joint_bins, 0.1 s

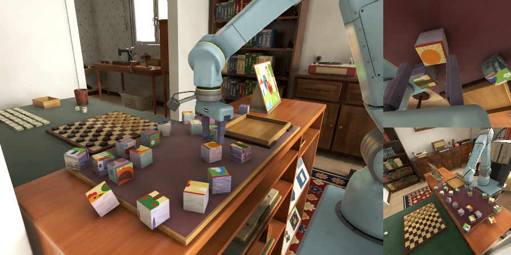R joints -14 17 8 115 -18 57 118, 455 146 81, 0 0 -100, 94 -34 0, 52. Torso joints 347. Base. Camera 123 633 309, 58 -74 -34, -78 -62 0

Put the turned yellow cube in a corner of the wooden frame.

128 129 128 129 129 125 129 183 128 128 128 128
